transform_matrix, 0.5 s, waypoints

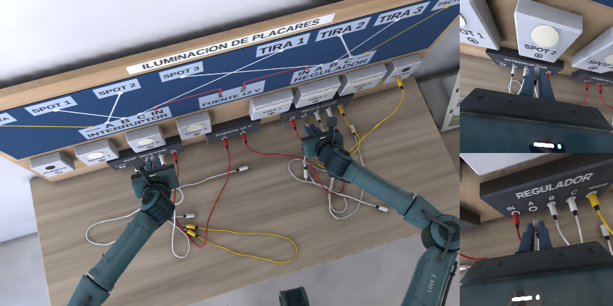R 664 -292 67, 71 -1 -70, -1 -100 1, 10. L 657 182 180, 71 1 -70, 1 -100 0, 11. Base. Camera 334 63 1269, 26 -8 -96, -27 -96 0
right matrix: 0.700 -0.008 0.714 0.664 -0.001 -1.000 -0.010 -0.292 0.714 0.006 -0.700 0.067; gripper: 0.010
left matrix: 0.704 0.008 0.710 0.657 0.003 -1.000 0.009 0.182 0.710 -0.004 -0.704 0.180; gripper: 0.011
base: 0.000 0.000 0.000

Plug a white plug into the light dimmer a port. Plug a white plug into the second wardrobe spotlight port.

right matrix: 0.699 0.004 0.715 0.675 0.003 -1.000 0.003 -0.292 0.715 0.000 -0.699 0.067; gripper: 0.000
left matrix: 0.698 -0.003 0.716 0.669 0.002 -1.000 -0.006 0.182 0.716 0.005 -0.698 0.177; gripper: 0.000
